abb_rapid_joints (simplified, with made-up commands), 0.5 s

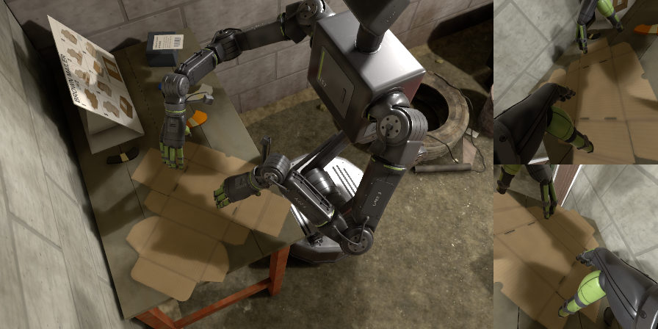R joints 54 32 -46 89 69 -74 -14, 543 -116 894, -4 2 -100, 59 81 0, 96, tips 15 -12 123, 21 106 124, 4 106 125, -13 107 122, -28 104 102. L joints 35 29 -37 122 34 -92 31, 447 96 889, -2 -4 -100, -93 37 1, 96, tips 15 12 123, 21 -106 124, 4 -106 125, -13 -107 122, -28 -104 102. Torso joints 396. Base. Camera 613 589 1995, -18 -45 -87, -91 41 -2
T_ROB_R: MoveAbsJ [54.0,32.4,-45.8,88.9,69.2,-74.0,-13.8], v10, fine, tool0;
T_ROB_R: g_MoveTo 96.0;
T_ROB_R: Set_thumb [14.9,-12.0,123.1];
T_ROB_R: Set_index [21.1,105.7,124.2];
T_ROB_R: Set_middle [3.9,106.3,125.3];
T_ROB_R: Set_ring [-12.5,106.7,121.6];
T_ROB_R: Set_little [-28.1,104.4,102.2];
T_ROB_L: MoveAbsJ [34.6,28.7,-37.0,122.1,33.9,-92.1,31.3], v10, fine, tool0;
T_ROB_L: g_MoveTo 96.0;
T_ROB_L: Set_thumb [15.1,12.0,123.1];
T_ROB_L: Set_index [21.1,-105.6,124.2];
T_ROB_L: Set_middle [4.0,-106.2,125.3];
T_ROB_L: Set_ring [-12.5,-106.9,121.5];
T_ROB_L: Set_little [-28.1,-104.4,102.2];
Set_torso [395.9];
Set_base [0.0,0.0,0.0];

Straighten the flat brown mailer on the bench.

T_ROB_R: MoveAbsJ [49.5,30.5,-47.3,83.5,67.3,-67.9,-19.3], v150, fine, tool0;
T_ROB_L: MoveAbsJ [28.0,30.0,-38.9,117.6,29.1,-82.1,29.1], v150, fine, tool0;
Set_base [0.0,-0.1,0.0];
